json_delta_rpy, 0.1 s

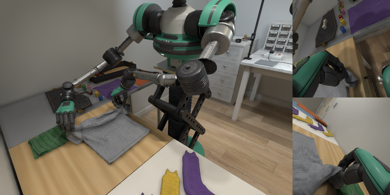R 605 -160 826, 25 41 -88, 45 75 48, 0, tips 16 43 122, 20 57 125, 4 58 124, -13 53 122, -27 56 110. L 316 -151 827, -3 8 -100, -34 94 8, 0, tips 15 -44 122, 22 -57 125, 4 -54 124, -12 -51 122, -28 -53 109. Base. Camera 771 537 1330, -59 -63 -50, -71 70 -5

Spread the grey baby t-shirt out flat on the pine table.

{"right": {"position": {"x": 0.0, "y": -3.3, "z": -1.9}}, "left": {"position": {"x": -0.1, "y": -2.4, "z": -1.2}, "rotation": {"roll": 0.3, "pitch": 0.2, "yaw": 0.0}}}
